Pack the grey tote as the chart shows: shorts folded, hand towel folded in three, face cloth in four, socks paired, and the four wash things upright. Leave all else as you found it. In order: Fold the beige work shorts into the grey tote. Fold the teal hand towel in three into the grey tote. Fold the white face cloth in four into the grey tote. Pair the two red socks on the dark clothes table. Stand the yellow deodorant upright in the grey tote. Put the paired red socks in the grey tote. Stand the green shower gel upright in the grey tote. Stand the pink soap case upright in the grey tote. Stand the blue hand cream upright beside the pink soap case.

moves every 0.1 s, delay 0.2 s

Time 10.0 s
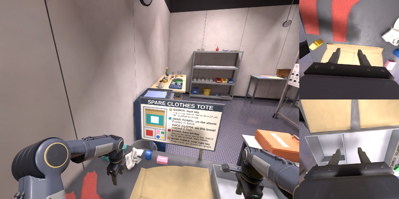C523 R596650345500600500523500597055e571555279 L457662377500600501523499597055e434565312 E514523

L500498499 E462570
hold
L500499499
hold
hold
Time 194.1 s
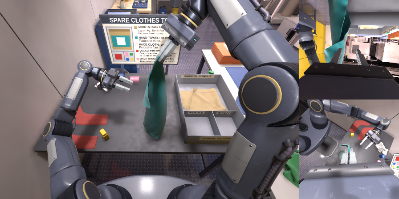C550 R511565350443581483447480583003e555538285 L479620375592535482519500598046e403633318 E500549

R501499499491514499500 L502499497500500501500
R501499498491513500500 L502499497500500501500
R501499498494509500500
L501499499501500501500
hold
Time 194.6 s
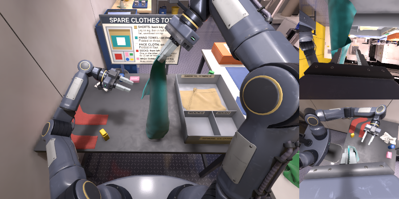C550 R510565350440579484469496595003e555538284 L479620374591537483518500598046e402632318 E500549

hold
hold
hold
hold
hold
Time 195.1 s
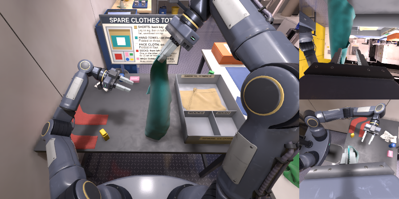C550 R510565350440579484471497596003e555538283 L479620374591538483518500598046e402632318 E500549

hold
hold
hold
hold
hold
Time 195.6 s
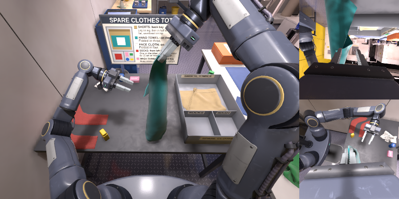C550 R510565350440579484471497596003e555538283 L479620374591538483518500598046e402632318 E500549

hold
hold
hold
hold
hold
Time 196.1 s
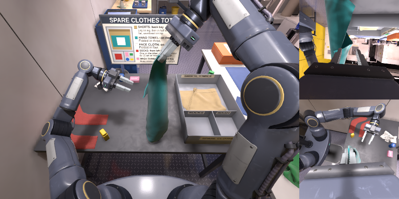C550 R510565350440579484471497596003e555538283 L479620374591538483518500598046e402632318 E500549

hold
hold
hold
hold
hold
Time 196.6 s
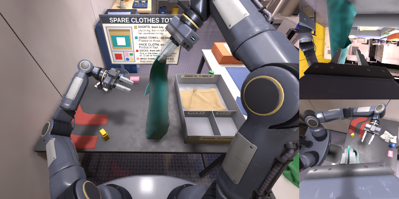C550 R510565350440579484471497596003e555538283 L479620374591538483518500598046e402632318 E500549

hold
hold
hold
hold
hold
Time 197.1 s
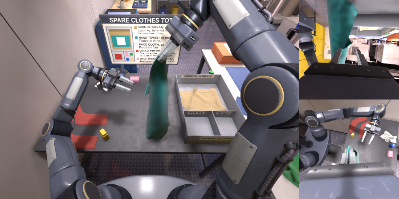C550 R510565350440579484471497596003e555538283 L479620374591538483518500598046e402632318 E500549

hold
hold
hold
hold
hold
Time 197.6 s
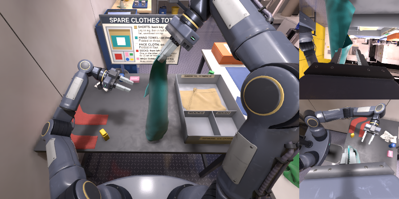C550 R510565350440579484471497596003e555538283 L479620374591538483518500598046e402632318 E500549

hold
hold
hold
hold
hold
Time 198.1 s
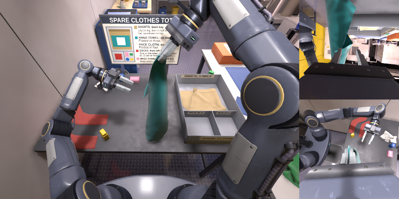C550 R510565350440579484471497596003e555538283 L479620374591538483518500598046e402632318 E500549

hold
hold
hold
hold
hold
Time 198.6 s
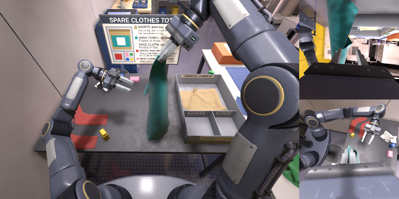C550 R510565350440579484471497596003e555538283 L479620374591538483518500598046e402632318 E500549

hold
hold
hold
hold
hold
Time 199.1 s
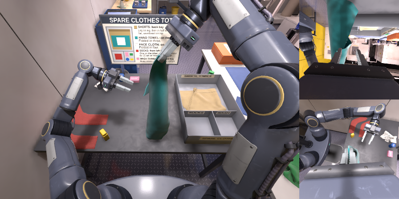C550 R510565350440579484471497596003e555538283 L479620374591538483518500598046e402632318 E500549

hold
hold
hold
hold
hold
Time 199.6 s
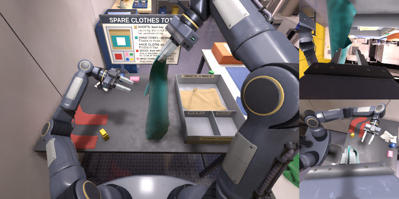C550 R510565350440579484471497596003e555538283 L479620374591538483518500598046e402632318 E500549

hold
hold
hold
hold
hold
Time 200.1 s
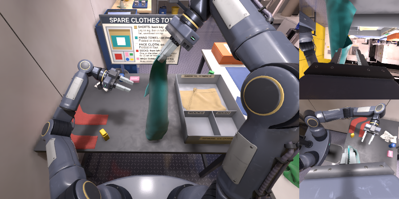C550 R510565350440579484471497596003e555538283 L479620374591538483518500598046e402632318 E500549

hold
hold
hold
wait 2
L500496490500493500500e489509489
L500492481500486499500
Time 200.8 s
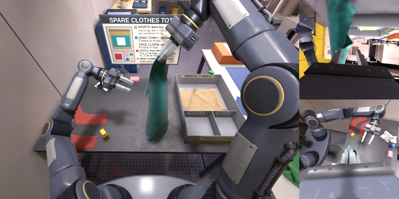C550 R510565350440579484471497596003e555538283 L479620374591538483518500598046e402632318 E500549

L500490478500483499500
L500490479500483498497
L501491481500484498500
L500492483500484499500e480504475
L500494484500484499496
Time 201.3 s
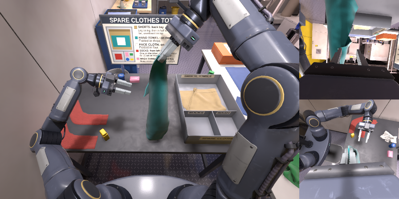C549 R510565350440579484471497596003e555538283 L479616366593537504496500600046e392636307 E500549

L501495485500484499500
L505495486501485499500
L509495487501487498500
R501500499 L514496488501487498500e491486489
L518497489501487499500e493479494
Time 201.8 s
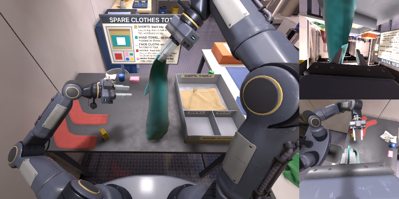C549 R510564350440579484471497596003e555538284 L480613359588535532466500594042e381634294 E500549

L520498491501487499497
L519498493501488498500
L518499496500493499500
L516500499
L514501503
